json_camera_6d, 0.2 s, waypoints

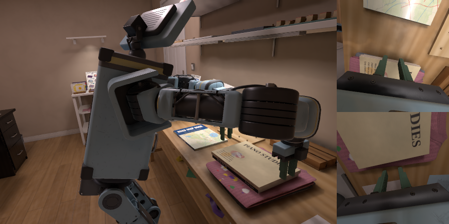R 410 213 660, 7 95 30, 92 -18 35, 30. L 284 123 944, 8 94 32, 92 -19 33, 30. Base. Camera 535, -7 -95 -31
{"right": {"position": [0.410, 0.213, 0.660], "rotation": [-0.386, -0.252, 0.887, 0.919, -0.182, 0.348], "gripper": 0.030}, "left": {"position": [0.284, 0.123, 0.944], "rotation": [-0.375, -0.271, 0.887, 0.924, -0.189, 0.333], "gripper": 0.030}, "base": [0.000, 0.000, 0.000]}

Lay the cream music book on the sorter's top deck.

{"right": {"position": [0.411, 0.220, 0.663], "rotation": [-0.386, -0.251, 0.888, 0.920, -0.182, 0.348], "gripper": 0.070}, "left": {"position": [0.287, 0.132, 0.947], "rotation": [-0.383, -0.270, 0.884, 0.921, -0.191, 0.340], "gripper": 0.070}, "base": [0.000, 0.000, 0.000]}
